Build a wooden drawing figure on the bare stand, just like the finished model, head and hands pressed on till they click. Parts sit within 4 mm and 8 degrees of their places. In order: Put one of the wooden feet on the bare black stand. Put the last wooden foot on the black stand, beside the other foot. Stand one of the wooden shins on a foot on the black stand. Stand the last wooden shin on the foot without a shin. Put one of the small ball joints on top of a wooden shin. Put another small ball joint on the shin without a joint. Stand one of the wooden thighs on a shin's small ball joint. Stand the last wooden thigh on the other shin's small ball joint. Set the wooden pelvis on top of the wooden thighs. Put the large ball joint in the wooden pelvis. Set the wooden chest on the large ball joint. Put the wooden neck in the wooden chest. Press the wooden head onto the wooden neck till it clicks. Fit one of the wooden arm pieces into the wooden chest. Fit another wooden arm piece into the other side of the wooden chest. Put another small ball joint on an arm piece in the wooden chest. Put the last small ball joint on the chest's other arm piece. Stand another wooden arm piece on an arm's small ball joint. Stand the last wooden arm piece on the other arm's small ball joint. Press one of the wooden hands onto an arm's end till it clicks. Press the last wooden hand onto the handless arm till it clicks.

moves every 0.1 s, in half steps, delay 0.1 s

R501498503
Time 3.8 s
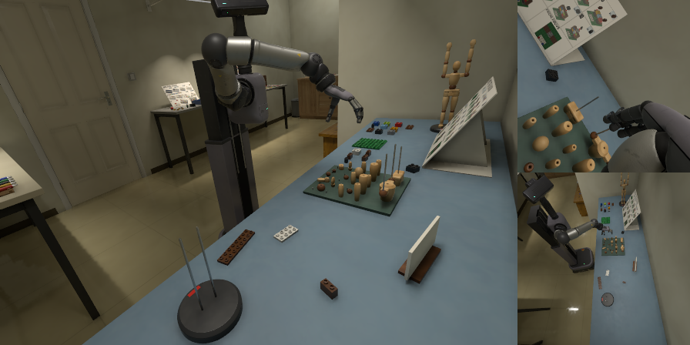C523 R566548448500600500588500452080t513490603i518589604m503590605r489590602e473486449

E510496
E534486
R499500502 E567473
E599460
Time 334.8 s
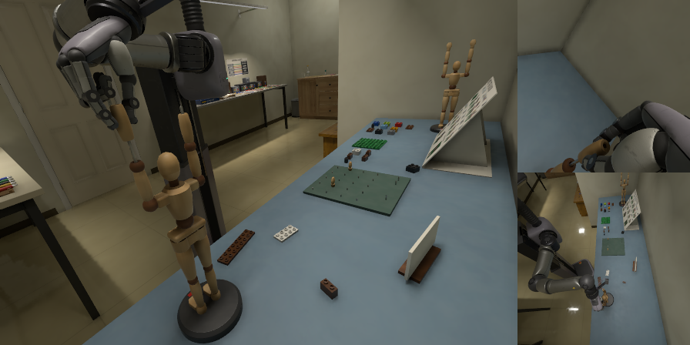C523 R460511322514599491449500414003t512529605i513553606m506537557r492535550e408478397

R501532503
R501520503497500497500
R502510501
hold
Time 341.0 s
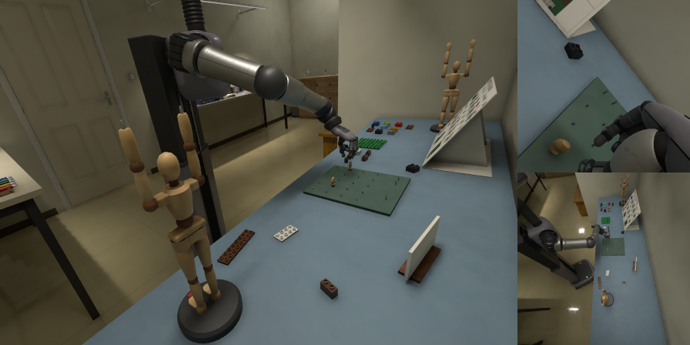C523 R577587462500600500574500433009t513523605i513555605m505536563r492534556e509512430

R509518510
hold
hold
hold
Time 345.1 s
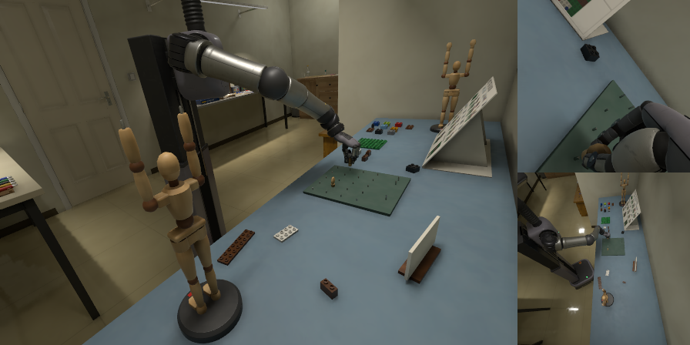C523 R579592464500600500576500435000t512530605i514548606m505536559r492534552e511512434

hold
hold
R498494499
R493488495
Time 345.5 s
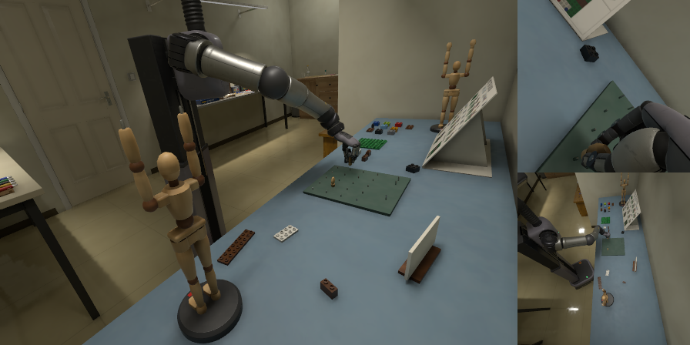C523 R579591464500600500576500435000t513530605i514548606m505537558r492535551e511512434

R485476483
R478466471
R465454455
R452446443e469464413
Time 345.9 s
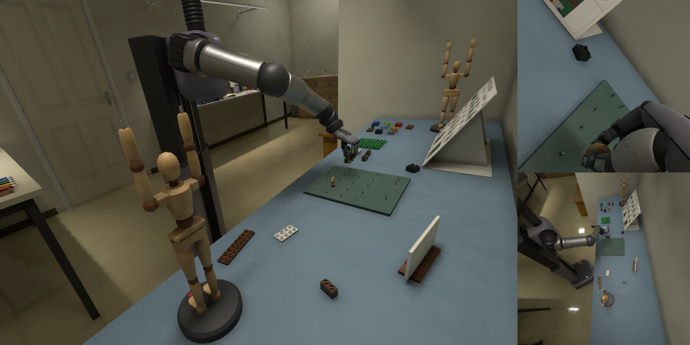C523 R575586459500600500576500435000t513530605i514548606m505536558r492535551e509508426

R441440429e457460402
R436436421e445458399
R432436415
R432436415
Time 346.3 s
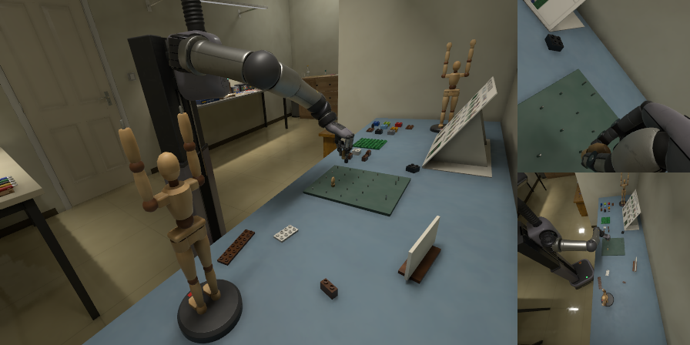C523 R563574443500600500576500435000t513530605i514548606m505536558r492535551e500500408

R431438417
R430438418500502500500
R428438418
R428438418
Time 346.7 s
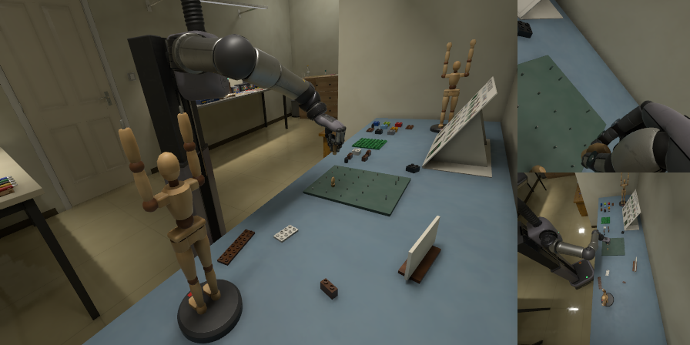C523 R550563427501600500575500434000t513530605i514548606m505536558r492535551e485492393

R428438420
R428438420
R428438420497502501500
R428438420
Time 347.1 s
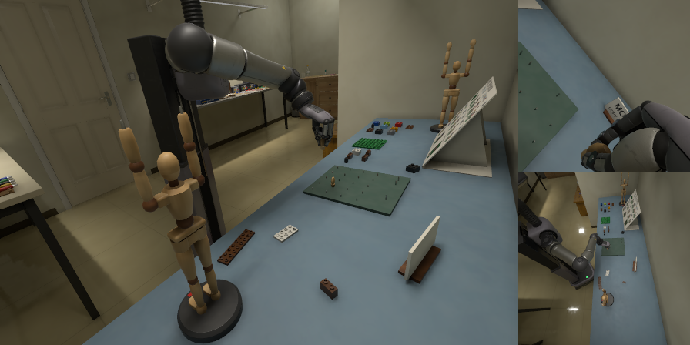C523 R539553414501600500575500434000t513530605i514548606m505536558r492535551e463487384

R428438420499502502500
R427438421
R427438421499502502500
R429438420e381508519
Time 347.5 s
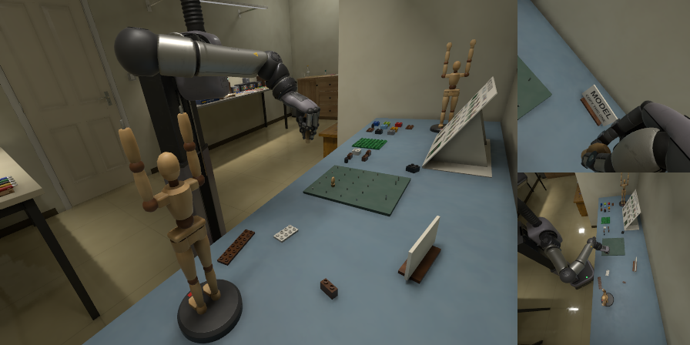C523 R526542399500600500575500434000t514530605i514548606m505536558r492535551e439487384

R429438420e386508528
R428438420e398510535
R428438420e406512538
R428438418499502502500
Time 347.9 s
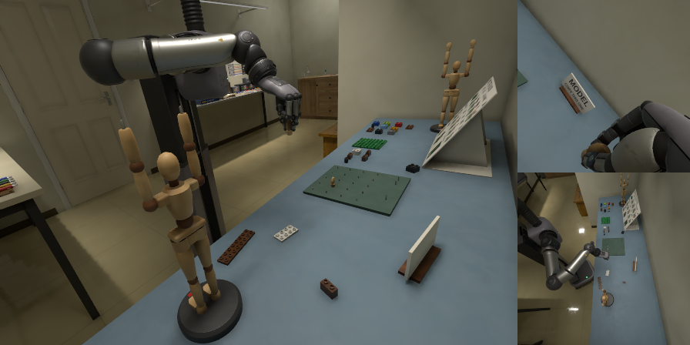C523 R513530384500600500574500433000t514530605i514548606m505536558r492535551e419489390

R428438418
R429438420
R429438420
R428440420500502500500
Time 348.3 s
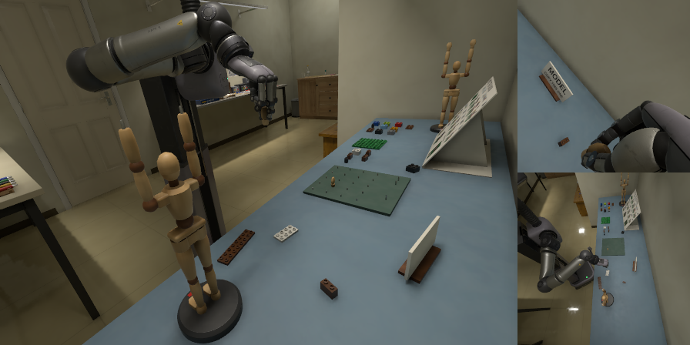C523 R500519369500600500574500433000t514530605i514548606m505536558r492535551e409491396

R428440420
R428440420
R427440421
R429442422499502502500
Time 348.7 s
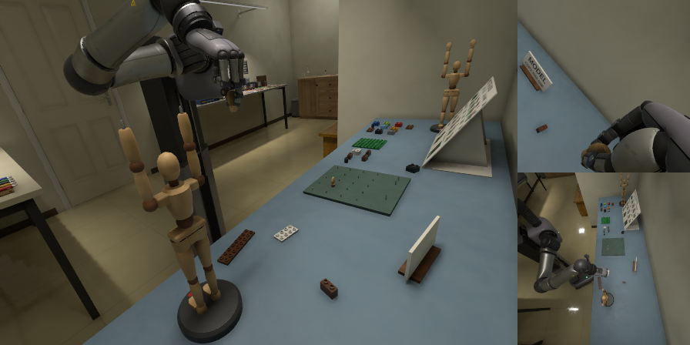C523 R486508354500600500574500432000t514530605i514548606m505536558r492535551e405492399

R434450429
R444460437
R457474452
R469484465
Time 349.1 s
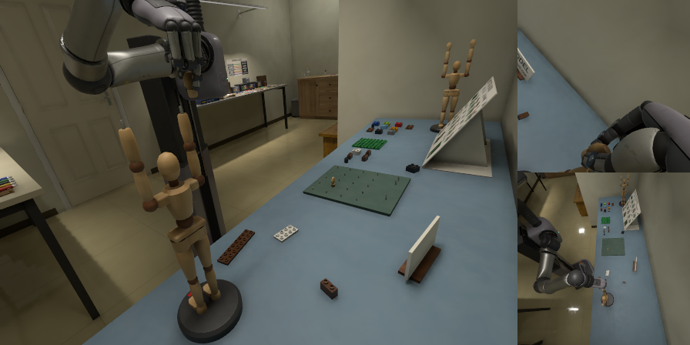C523 R475501341500600500573500432000t514530605i514548606m505536558r492535551e406491398

R482494481
R492500492
R499502497
hold
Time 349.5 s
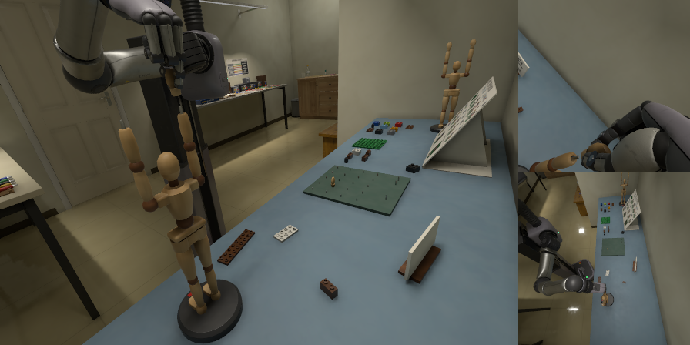C523 R473500339500600500573500432000t514530605i514548606m505536558r492535551e406491398

hold
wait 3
R505500504
hold
R505498504
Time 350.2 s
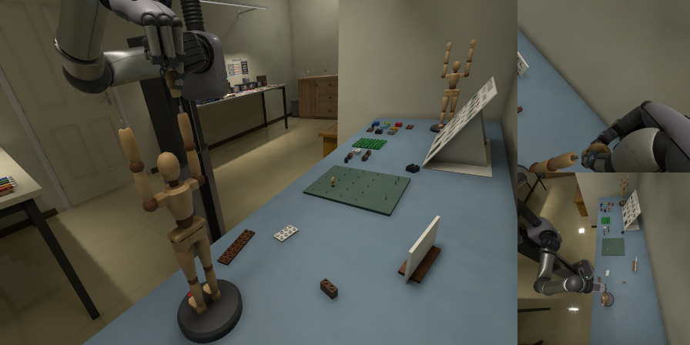C523 R473501339500600500573500432000t514530605i514548606m505536558r492535551e406491398

R503498503
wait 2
R502502501500496500500
R502508501501492498500
R502512501501490498500
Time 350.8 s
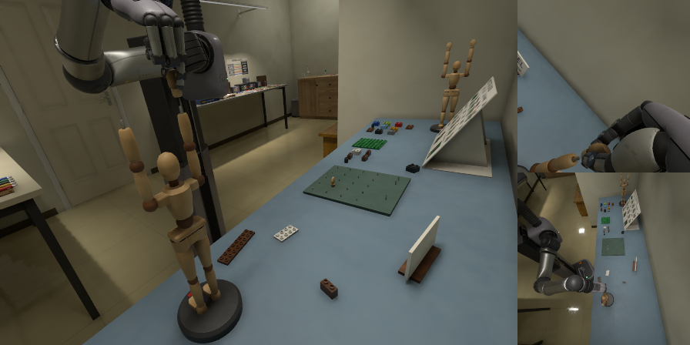C523 R473501339500600500574500433000t514530605i514548606m505536558r492535551e406491398

R502514501501492498500
R502514501
R501514503500498500500
R501510503
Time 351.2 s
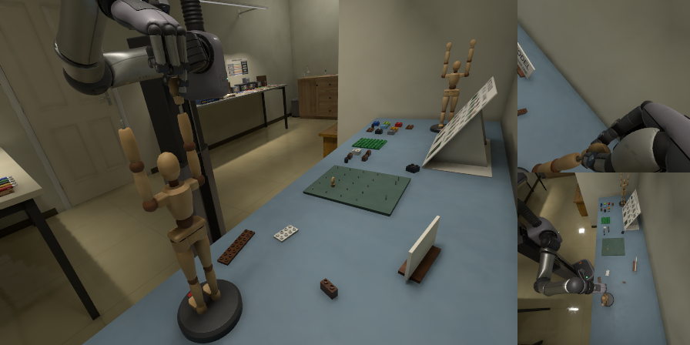C523 R473504338501600500577500436000t514530605i514548606m505536558r492535551e405492399

hold
hold
hold
R504504502t500509497i501492497
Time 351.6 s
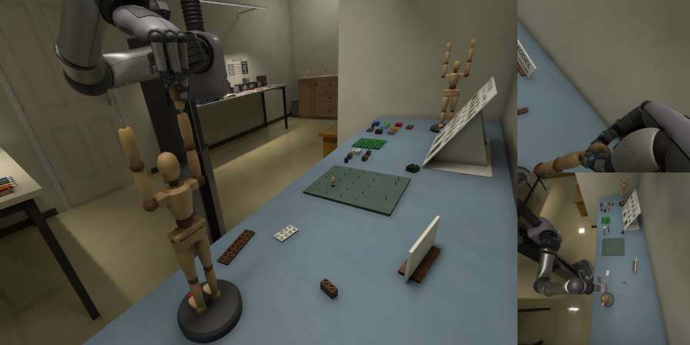C523 R473505338501600500577500436000t514530605i514548606m505536558r492535551e405492399

R504506502t501513496i502488496m500501498r500500499
R504510502t501514495i502487495m500500497r500500498
R501510503i502486495
R501510503m500500498r500501498
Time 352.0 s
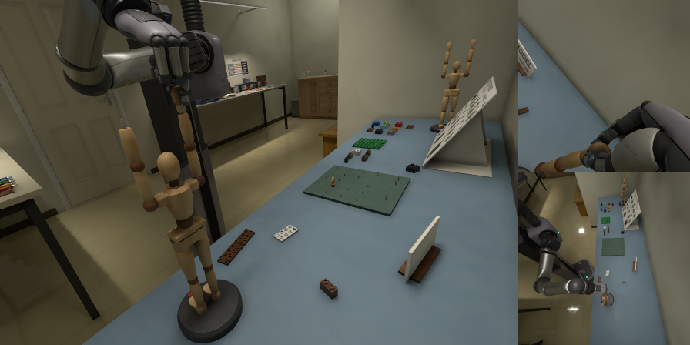C523 R473506338501600500577499436000t513531605i513548606m505537555r492535549e405493399

R501510503m500500498r500501498
R502512501
R501514498
hold
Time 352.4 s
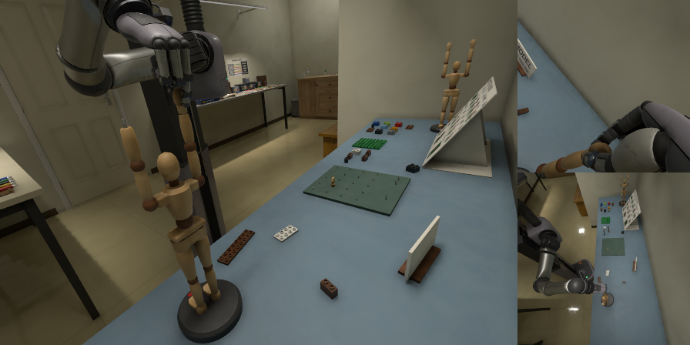C523 R474507339501600500577499436000t513531605i513547606m506537554r492536547e404493399

Rm500501499
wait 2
R500508500
R500506500
R500502500
R500498500
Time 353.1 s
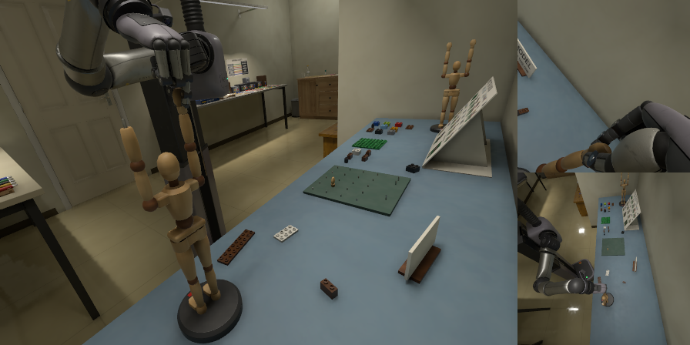C523 R473507339501600500577499436000t513531605i513547606m506538553r492536547e405493399

R500496500
R502494501
hold
hold
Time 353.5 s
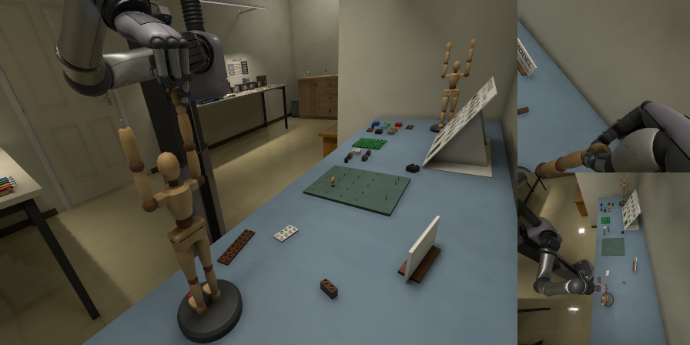C523 R473506338501600500577500436000t513531605i513548606m506538553r492536547e405493399

hold
hold
hold
R501500503
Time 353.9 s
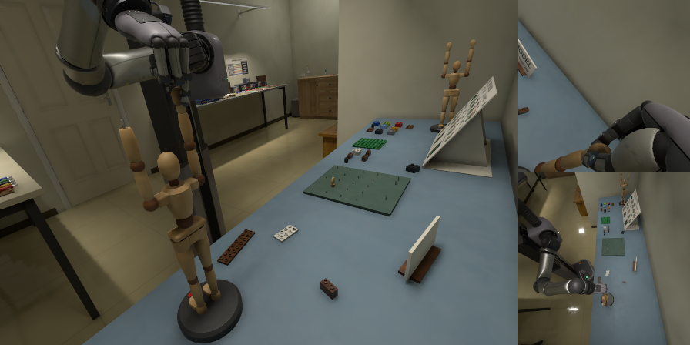C523 R473506338501600500577500436000t513531605i513548606m506538553r492536547e405493399

R501504503
hold
Rt502510497i502490497
Rt501503499i501497499
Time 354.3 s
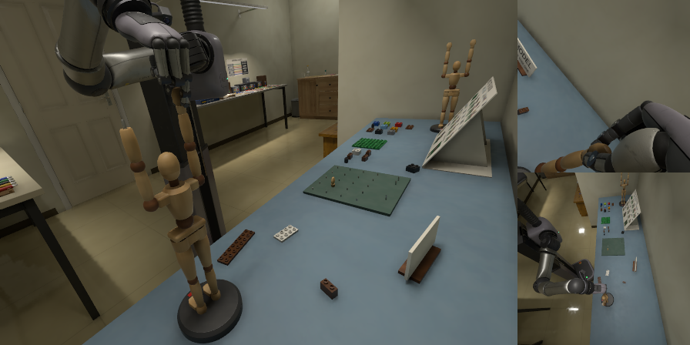C523 R473507339501600500577499436000t513531605i513548606m506538553r492536547e404493399

Rt500499500i500501500
Rt500498500i500502500
Rt500497500i499503500
R502502501t500496500i499504500
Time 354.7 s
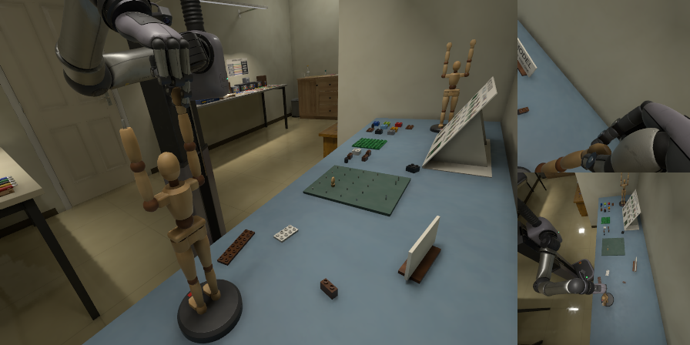C523 R473507339501600500577499436002t513528605i514550606m506538553r492536547e405493399

Rt500493499i499508499m500498503r500499503
Ri499506499m500499503r500498505
Rt500497499i500503499m500499506r500498506
Rm500500505r500499505
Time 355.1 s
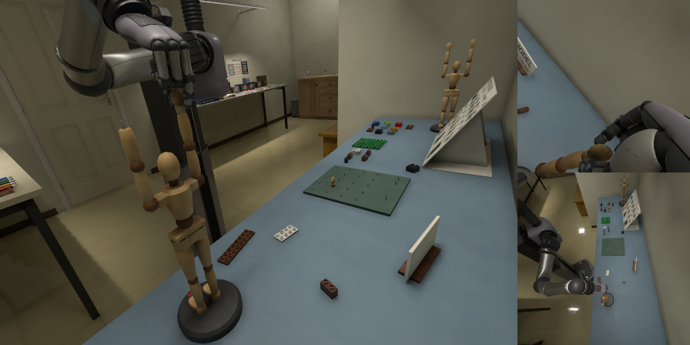C523 R473507338501600500577500436011t513522604i512556605m506536556r492534552e404493399

Rt499501500i500499500m500500503
R500496500m500500502r500500502
R497490497m500500502
R494484493
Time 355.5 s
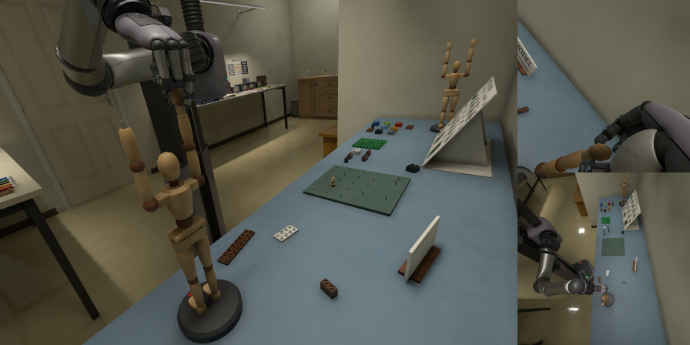C523 R473506338501600500577500436010t512523604i513556605m506536560r492534555e405493399

R492480492m500500502
R497484501
R508492516500498500500
R524508541
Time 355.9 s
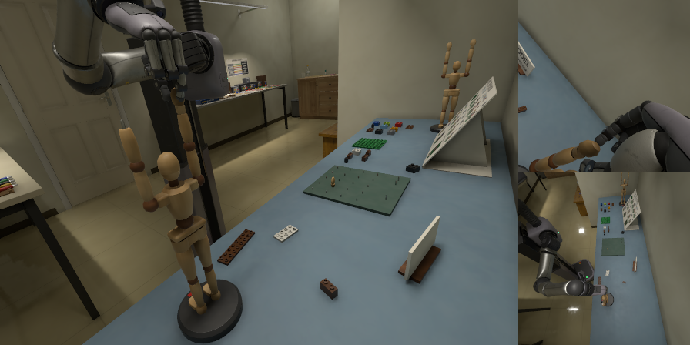C523 R472504338501600500577500436010t512523604i513555605m506536562r492534555e405492399

R537524561
R551538580e485516515
R559548592500498500500
R567552598
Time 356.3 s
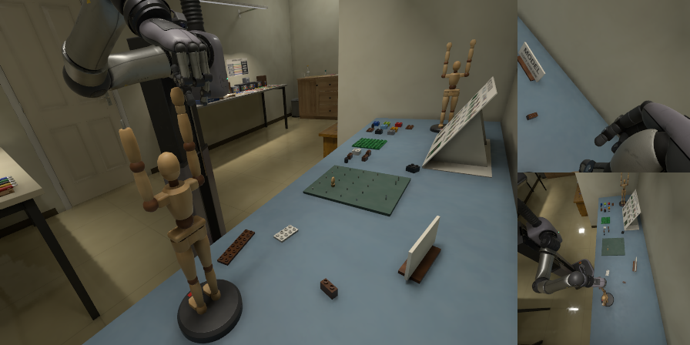C523 R481511353501600500578499437010t512523604i513555605m506536562r492534555e402494402

R570556597
R573558594500498500500
R576560588
R580562584
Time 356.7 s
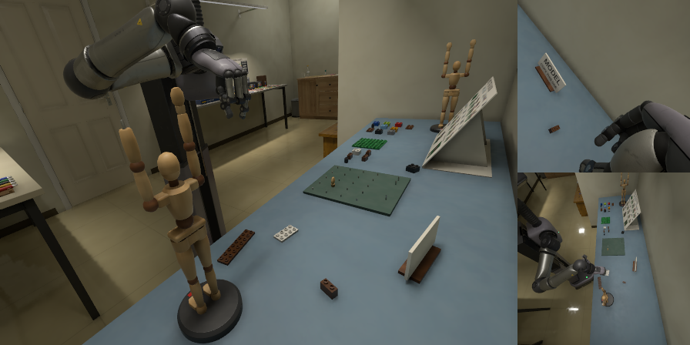C523 R493521367501600500578499438010t512523604i513555605m506536562r492534555e403494401

R584562579
R585564577
R586566575
R583568576
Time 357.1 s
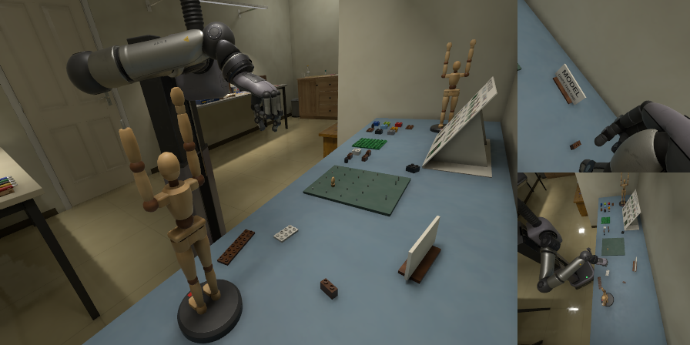C523 R508533381500600500578500438010t512523604i513555605m506536562r492534555e413491393

R580570577
R577570580
R575572579501502498500
R572574580
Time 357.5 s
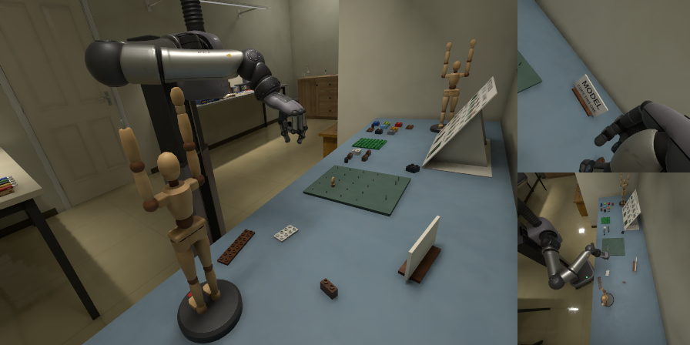C523 R522546395500600500578500437010t512523604i513555605m506536562r492534555e432488385

R572576580500504500500
R571576580
R568576581
R565576582501502498500
